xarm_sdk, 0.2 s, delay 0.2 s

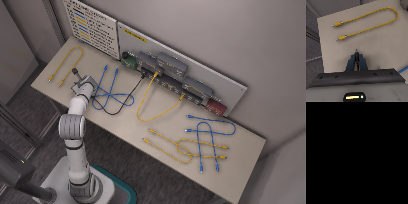R 489 359 896, 10 56 -82, 98 -19 -1, 13. Base. Camera 12 -357 2536, 35 17 -92, 53 -85 4
arm.set_servo_cartesian([488.8, 359.3, 895.7, -179.3, -34.7, 78.8])
arm.set_gripper_position(104)
base.move(0.0, 0.0, 0.0)

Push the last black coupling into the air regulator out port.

arm.set_servo_cartesian([516.9, 329.0, 978.9, -179.3, -34.7, 64.2])
arm.set_gripper_position(4)
base.move(0.2, 0.0, 0.0)
